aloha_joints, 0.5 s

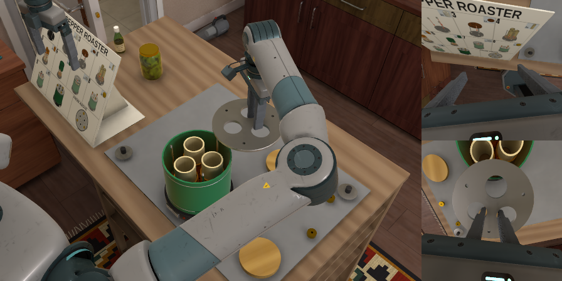R joints 114 34 -99 83 -72 97 -94, 667 -230 250, 1 -1 -100, 62 79 0, 30. L joints -28 136 37 101 129 -83 34, 542 359 298, 0 0 -100, 0 -100 0, 128. Torso joints 653. Base. Camera -57 -558 1056, 56 36 -75, 54 -84 -1
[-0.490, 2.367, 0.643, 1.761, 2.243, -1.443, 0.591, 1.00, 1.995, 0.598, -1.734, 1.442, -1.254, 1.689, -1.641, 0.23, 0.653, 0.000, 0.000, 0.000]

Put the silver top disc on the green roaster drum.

[-0.491, 2.367, 0.643, 1.761, 2.242, -1.441, 0.592, 1.00, 2.016, 0.608, -1.664, 1.844, -1.183, 1.630, -1.627, 0.14, 0.653, 0.000, 0.000, 0.000]
